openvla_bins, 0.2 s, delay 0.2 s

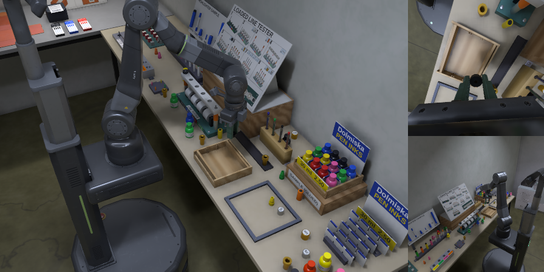R 104 -11 1441, 1 76 65, 55 -54 63, 24. Base. Camera 1088, -1 -76 -65

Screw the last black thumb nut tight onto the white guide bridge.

115 95 153 128 88 96 40 128 128 128
